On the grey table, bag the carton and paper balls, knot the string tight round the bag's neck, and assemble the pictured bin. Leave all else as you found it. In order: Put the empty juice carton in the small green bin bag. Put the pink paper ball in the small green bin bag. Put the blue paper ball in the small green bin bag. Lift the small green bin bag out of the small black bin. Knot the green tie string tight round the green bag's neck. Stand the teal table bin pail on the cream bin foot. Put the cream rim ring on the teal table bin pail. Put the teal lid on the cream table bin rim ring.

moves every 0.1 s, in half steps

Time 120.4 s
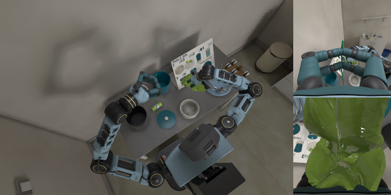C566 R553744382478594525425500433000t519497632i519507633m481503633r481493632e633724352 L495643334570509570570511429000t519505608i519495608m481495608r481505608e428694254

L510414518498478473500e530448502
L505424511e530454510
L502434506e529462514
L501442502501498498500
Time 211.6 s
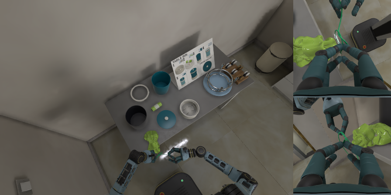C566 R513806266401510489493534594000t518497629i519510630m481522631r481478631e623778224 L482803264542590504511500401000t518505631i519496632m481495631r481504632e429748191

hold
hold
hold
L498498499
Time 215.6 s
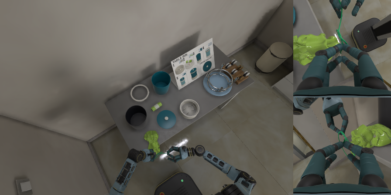C566 R511806267401510489493534594000t518497629i519510630m481522631r481478631e620779226 L481803266542590505511500401000t518505631i519496632m481495631r481504632e430748192

R485496525 L485498525
R485494525 L486494523
R486490523499498502500 L489490520
R487486520500496506500 L491486517501496502500
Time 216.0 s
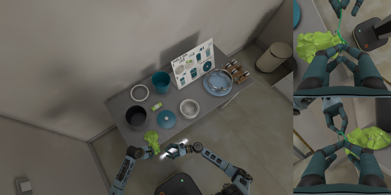C566 R508806273401510489493535594000t518497629i519510630m481522631r481478631e618780230 L478802271542590504511500401000t518505631i519496632m481495631r481504632e432748195

R489480518499494511500 L494480514501494502500
R492478517500494513500 L495474512501494502500
R492474517500494513500 L497472509502494499500e498482507
R492472515499494511500 L496470507502494499500
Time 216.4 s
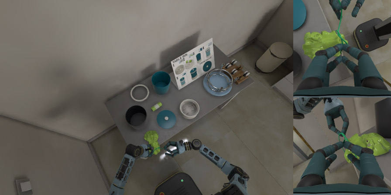C566 R506803276401504486488535593000t518497629i519510630m481522631r481478631e614782232 L477799273541591506514500401000t518505631i519496632m481495631r481504632e432745197

R491472513500494506500 L496470507500494500500
R489470514499494504500 L493470506500494500500
R489470514 L493470506500494500500
R491472511500496500500 L493472506
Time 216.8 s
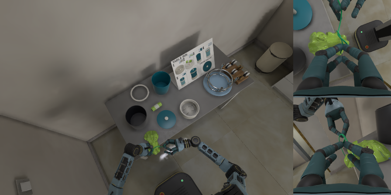C566 R504797279402500482483535592000t518497629i519510630m481522631r481478631e611782236 L476794275541591508518500402000t518505631i519496632m481495631r481504632e431743197

R493480506e498492521 L495480504500496500500
hold
hold
hold
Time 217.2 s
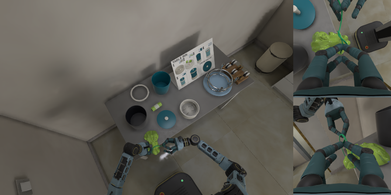C566 R503795280402500480482535592000t518497629i519510630m481522631r481478631e611780238 L475791276541591508520500402000t518505631i519496632m481495631r481504632e431742197

hold
hold
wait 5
R500498506 L502498501500496500500
R501498516 L506498507500492500500
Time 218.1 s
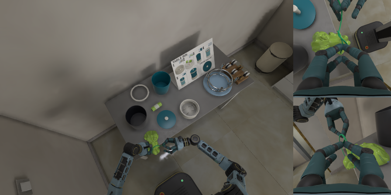C566 R503795281402500480482534592000t518497629i519510630m481522631r481478631e611780238 L475791276541591509521500402000t518505631i519496632m481495631r481504632e431742197

R500496521501500502500 L505498511500490500500
R498496521 L504498513500490500500
R491496517 L498496513
R486496515 L491496513
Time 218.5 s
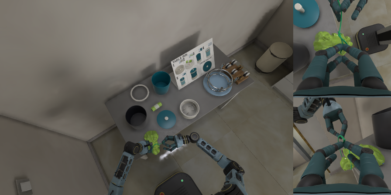C566 R503794284402499480481534592000t518497629i519510630m481522631r481478631e609781240 L476791279541591511526500403000t518505631i519496632m481495631r481504632e433741199

R483496507500502500500 L484496511502502499500
R481498499500504500500 L481498508502506499500
R481500491500508500500 L482498503502512499500
R481500485500510500500 L481500499500516500500
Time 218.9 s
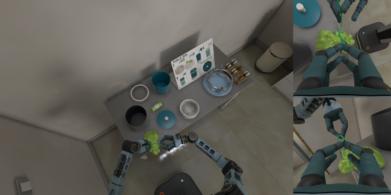C566 R499794285401499483484534593000t518497629i519510630m481522631r481478631e607782241 L472791281541591509521500402000t518505631i519496632m481495631r481504632e434741200

R480500483500512500500 L481500499500516500500
R482500480500512500500 L480500497500518500500
R480502483500512500500 L479502500500518500500
R481502485500512500500 L482502501500518500500
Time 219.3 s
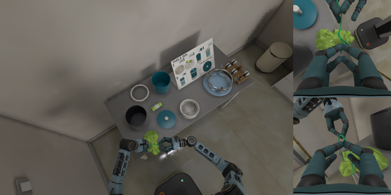C566 R496795282400499490491534593000t518497629i519510630m481522631r481478631e607783237 L469791281542590505511500401000t518505631i519496632m481495631r481504632e435741202

R482502489500510500500 L483504505501514502500
R484502494500510500500 L484504509501512502500
R485504500500510500500 L485504513501510502500
R485506505502510499500 L486504515500510500500
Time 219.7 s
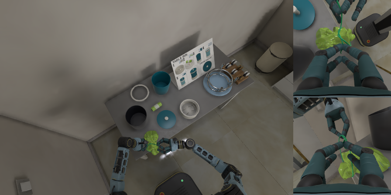C566 R493795282400499496496534594000t518497629i519510630m481522631r481478631e606784235 L466792283542591501503500400000t518505631i519496632m481495631r481504632e438740205

R486506508500508500500 L489506518500508500500
R486506510500508500500 L489506518500508500500
hold
hold
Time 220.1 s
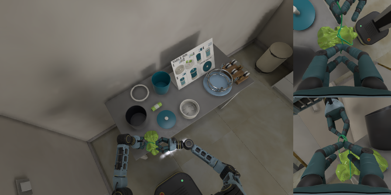C566 R491797284400499501500535594000t518497629i519510630m481522631r481478631e604785234 L464793286543590499499500400000t518505631i519496632m481495631r481504632e444738209

hold
hold
hold
hold
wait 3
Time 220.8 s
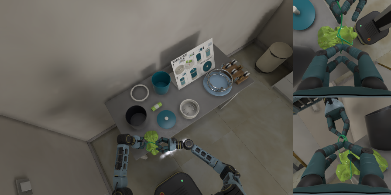C566 R491797284400499501501534594000t518497629i519510630m481522631r481478631e604785234 L464793286542591499499500400000t518505631i519496632m481495631r481504632e444738209

R491496497 L492496494506498500500
R484494494502502499500 L485494492511494501500
R477492494 L479492492515492500500
R476492497501504498500 L479492494515490500500
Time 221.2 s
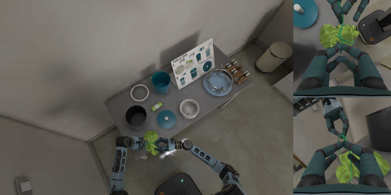C566 R488796283400500501501534594000t518497629i519510630m481522631r481478631e603786235 L462792285542591505502505400000t518505631i519496632m481495631r481504632e439739206

R480494502 L483492499515490500500
R483496507500500500500 L487494504513490500500
R487496512500498500500 L490496507510492499500
R489496518500496500500 L491498511510490499500
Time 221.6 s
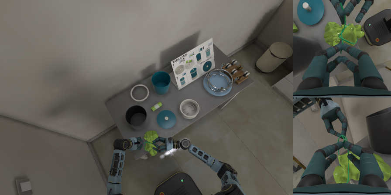C566 R485795285400500502502534594000t518497629i519510630m481522631r481478631e600786237 L459791286541590515508513401000t518505631i519496632m481495631r481504632e435740201

R492498521500496500500 L492500515511490501500
R492498523500496500500 L492500517511490501500
R492500523500496500500 L494500516509490502500
R492500521500496500500 L494498514509492502500
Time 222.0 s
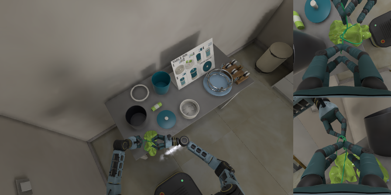C566 R483795289400500499499534594000t518497629i519510630m481522631r481478631e597785240 L458792290539589523514519403000t518505631i519496632m481495631r481504632e434741200

R494498514 L497498509506494500500
hold
R500498500
hold
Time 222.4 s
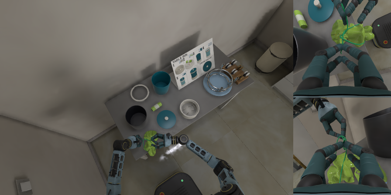C566 R483795291400500498498534594000t518497629i519510630m481522631r481478631e595785242 L457792291539589525516521403000t518505631i519496632m481495631r481504632e434742200

hold
hold
R513500500500494500500 L511500495498498501500e501496502
R523502501500490500500 L521502492496496501500e501496502
R532502503500486500500 L529502492494494500500e502496501
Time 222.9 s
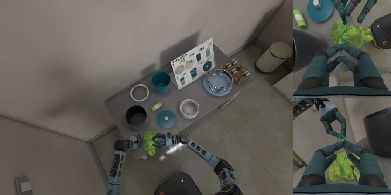C566 R485795291400500494495534594000t518497629i519510630m481522631r481478631e596785242 L459792290538589525517519403000t518505631i519496632m481495631r481504632e434741200

R534502502500486500500 L533500490493492498500
R532504503500486500500 L533502490493492498500
R532504503500486500500e508488521 L533502490493492498500
R533504505500488500500 L531504491494494500500
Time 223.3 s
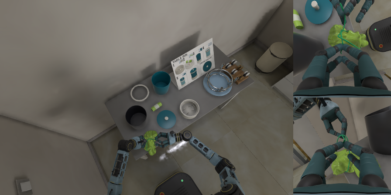C566 R491796292401500486487534593000t518497629i519510630m481522631r481478631e598783244 L465793289538590523522515404000t518505631i519496632m481495631r481504632e434741200

R533504505500490500500 L531506493493494498500
R531506507500492500500 L530508495493494498500
R529508508500494500500 L530508495495494497500
R529510508500496500500 L530508495496494499500
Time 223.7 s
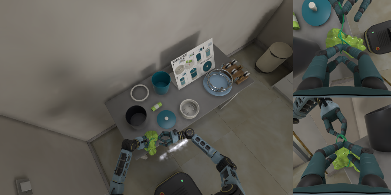C566 R496798293402500482483534592000t518497629i519510630m481522631r481478631e599782246 L470794289538590521526511404000t518505631i519496632m481495631r481504632e435742202

R528510509500496500500 L528508496496494499500
R520506504 L520506496496496499500
hold
hold
